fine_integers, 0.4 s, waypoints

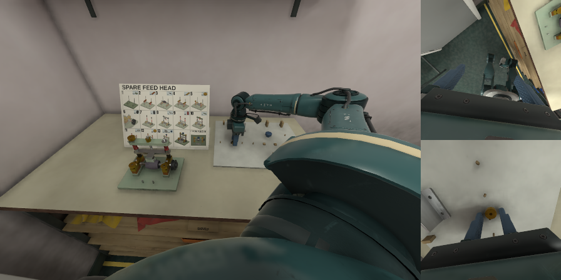R 407 -502 873, 1 0 -100, -74 68 -1, 36. L 305 177 1165, 0 0 -100, 0 -100 0, 110. Base. Head -42 40. Camera 92 -57 1321, 57 -51 -64, -67 -74 0
40684,-50204,87258,-12589,28639,-29,3591,30506,17726,116451,31401,33,10,11000,0,0,0,-7348,6970

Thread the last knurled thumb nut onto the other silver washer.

40684,-50204,86458,-12634,28607,-24,3591,30507,17727,116452,31397,41,15,11000,-10,-11,-4,-7322,6977
